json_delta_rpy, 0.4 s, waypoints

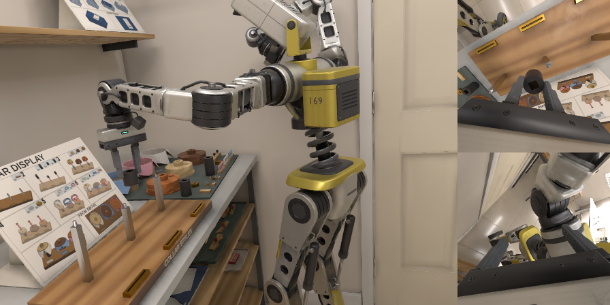R 176 -161 393, -72 -24 -64, -69 19 70, 110. L 201 571 206, 0 -1 -100, 13 99 -1, 38. Base. Camera -650 991 467, 71 -65 -26, -69 -71 -11

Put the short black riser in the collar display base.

{"right": {"position": {"x": -0.1, "y": -0.1, "z": -0.1}, "rotation": {"roll": 0.0, "pitch": 0.0, "yaw": -0.5}}, "left": {"position": {"x": -20.1, "y": 37.9, "z": -23.7}, "rotation": {"roll": 0.3, "pitch": 0.0, "yaw": -1.1}, "grip": 0.00}, "base": {"forward": 0.1, "left": 0.0, "turn_left": 0.0}}
